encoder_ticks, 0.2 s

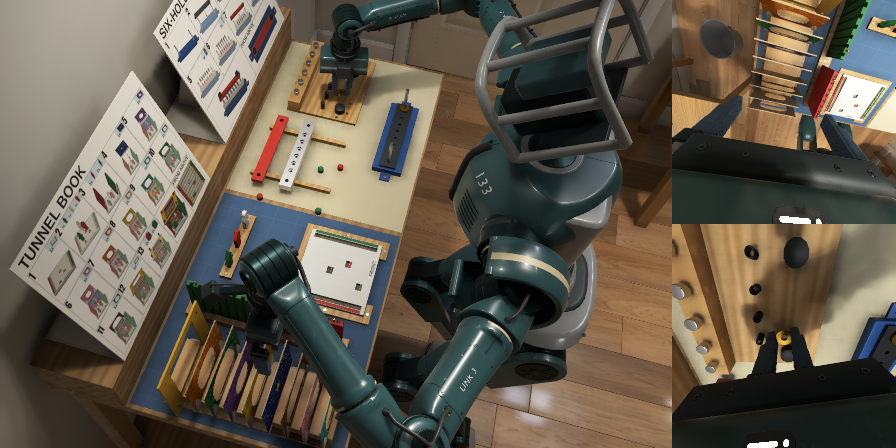R joints 82 66 -93 93 -93 79 -77, 465 -386 840, 1 2 -100, -97 -24 -1, 19. L joints 113 72 -86 105 -75 114 -144, 384 372 1084, -1 0 -100, 0 -100 0, 110. Torso joints 348. Base. Camera 223 770 2067, 11 -53 -84, -97 -26 4
2983,2804,986,3105,991,2943,1170,19,3335,2869,1070,3244,1194,3341,413,110,348,0,0,2048

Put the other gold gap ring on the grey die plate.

3057,2816,977,3134,1021,3002,1183,0,3334,2870,1070,3245,1193,3340,412,110,350,0,0,2048
